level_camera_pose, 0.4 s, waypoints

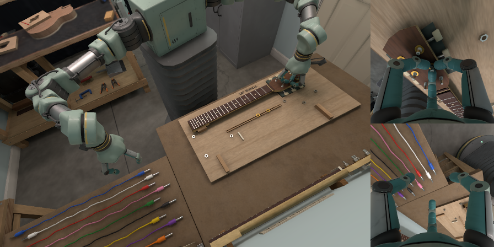R -315 575 221, 0 100 0, 58 0 82, 80, tips 0 -48 147, 42 24 147, -42 24 147. L 396 694 611, 0 100 0, 41 0 -91, 10, tips 0 13 132, 12 -7 132, -11 -7 132. Base. Camera 739, -14 84 52, 99 16 0
R421644305500600500558500582080t500500500i500500500m500500500 L599674403500600500541500409010t500500500i500500500m500500500 B500500500

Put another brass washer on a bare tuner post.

L599674403500600500541500409013t500502500i502499500m499499499
